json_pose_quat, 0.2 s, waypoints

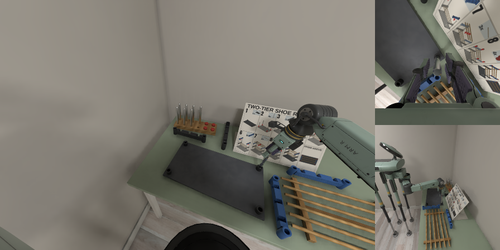R 712 -200 155, 13 16 -98, 79 -62 0, 36. Base. Camera 236 29 624, 72 26 -64, 34 -94 0
{"arm": {"position": [0.712, -0.200, 0.155], "rotation": [0.046, -0.894, -0.435, -0.094], "gripper": 0.036}, "base": [0.000, 0.000, 0.000]}

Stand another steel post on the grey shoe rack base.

{"arm": {"position": [0.712, -0.200, 0.168]}}
